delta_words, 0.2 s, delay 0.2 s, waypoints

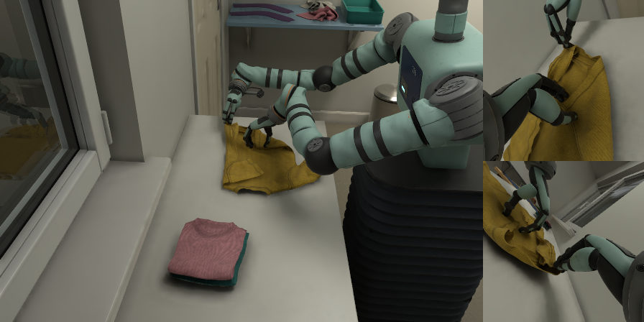R -36 696 1217, -25 82 -52, -20 -57 -80, 0, tips 11 40 104, 18 37 104, 2 40 106. L 61 724 1118, 0 100 0, 99 0 -13, 31, tips 12 -17 104, 18 -61 106, 4 -61 106. Base. Camera 1542, 1 58 82, 100 -1 0

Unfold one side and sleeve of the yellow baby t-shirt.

R tipnear 1 open 1t504517493i497491496m502493496 L right 2 down 1 tipaway 0 close 14t501489498i500508498m500504499 B500500500
